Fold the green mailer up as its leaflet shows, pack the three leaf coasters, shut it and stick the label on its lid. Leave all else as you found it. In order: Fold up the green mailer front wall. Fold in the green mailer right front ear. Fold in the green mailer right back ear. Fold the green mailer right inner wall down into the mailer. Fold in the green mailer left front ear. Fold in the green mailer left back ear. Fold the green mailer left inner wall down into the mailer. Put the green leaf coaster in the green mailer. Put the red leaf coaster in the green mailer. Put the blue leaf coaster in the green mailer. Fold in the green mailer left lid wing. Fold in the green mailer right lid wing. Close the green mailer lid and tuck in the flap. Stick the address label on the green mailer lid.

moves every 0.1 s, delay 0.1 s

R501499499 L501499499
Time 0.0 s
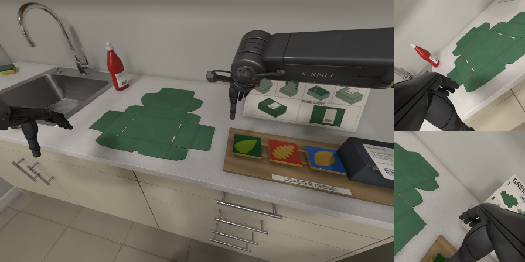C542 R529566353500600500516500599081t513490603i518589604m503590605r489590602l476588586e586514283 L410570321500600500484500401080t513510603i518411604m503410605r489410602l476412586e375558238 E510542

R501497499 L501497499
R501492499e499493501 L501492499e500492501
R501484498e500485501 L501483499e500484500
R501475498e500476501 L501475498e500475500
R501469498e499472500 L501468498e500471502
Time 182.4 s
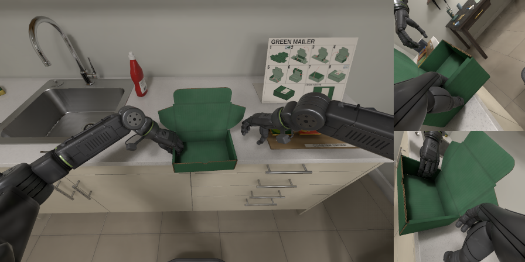C547 R549602338498600503437496577044t513511604i518568605m503567605r490568602l477570592e622554269 L476624336500600505400500503003t514449601i518433605m504433604r490435602l477433592e404584283 E500548

R509507519501542501500 Lr500502499
R500506531501540500500
R495504528501528500500 Lt500478485
R495502516 Lr501504499
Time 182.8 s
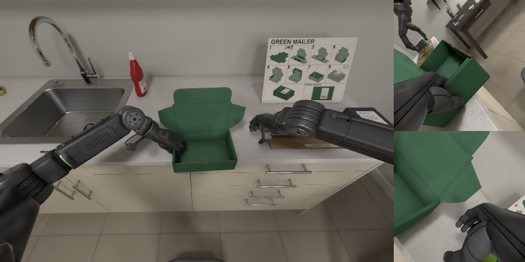C547 R554604343499600505480495598044t513511604i518567605m503567605r490568602l477570592e620557273 L476624336500600505400500503003t514449601i518433605m504433604r489434602l477433592e403584283 E500548

L500499499
hold
hold
hold
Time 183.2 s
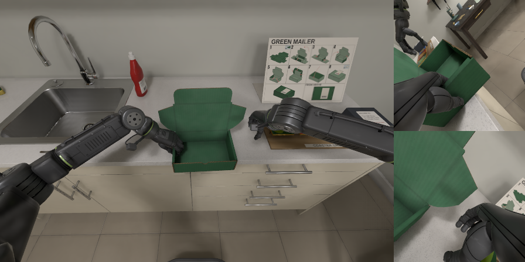C547 R553605347499600505492495600044t513511604i518567605m503567605r490568602l477570592e617558277 L476624336500600505400500503003t513449601i518433605m504433604r490434601l477433592e404584282 E500548

R499500500
hold
L499499497
hold
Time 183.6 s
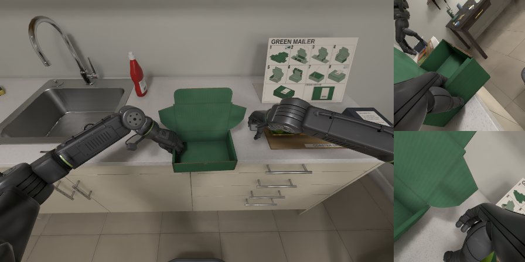C547 R553605347499600505492495600044t513511604i518567605m503567605r490568602l477570592e617558277 L476624336500600505400500503003t513450601i518433605m504433604r490434601l477433592e404584282 E500548

L499499497
hold
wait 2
Rt500497501i500505500m500502501
Rt500484500i500518497m500512499r500506500l500502499
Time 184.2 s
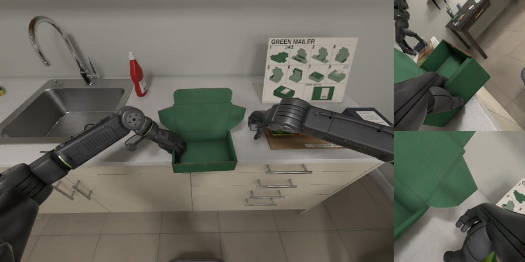C547 R553605347499600505492495600044t513511604i518568605m503567605r490568602l477570592e617558277 L476624336500600505400500503003t513450601i518433605m504433604r490434601l477433592e403584282 E500548

Rt499471494i500532491m500523496r500518498l499511497
Rt498466488i500532488m500536489r500529494l498523490
Rt500473485i500524488m500532487r500533487l498527485 Lt500479486m500507498
Ri500513492r500525488l500521485
